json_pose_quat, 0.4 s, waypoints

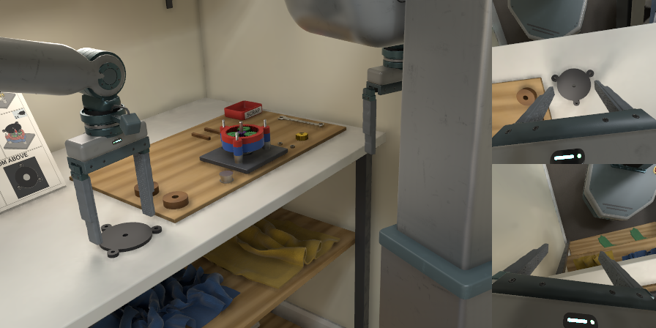R 415 -316 31, 0 0 -100, 0 100 0, 128. L 390 297 33, 0 -1 -100, -39 92 -1, 102. Base. Camera -481 466 486, 83 -39 -39, -45 -89 -7
{"right": {"position": [0.415, -0.316, 0.031], "rotation": [0.002, 0.000, -1.000, 0.000], "gripper": 0.128}, "left": {"position": [0.390, 0.297, 0.033], "rotation": [0.001, -0.198, 0.980, -0.003], "gripper": 0.102}, "base": [0.000, 0.000, 0.000]}

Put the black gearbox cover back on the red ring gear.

{"right": {"position": [0.415, -0.316, 0.032], "rotation": [0.001, 0.000, -1.000, 0.000]}, "left": {"position": [0.390, 0.297, 0.013], "rotation": [0.001, -0.199, 0.980, -0.003]}}
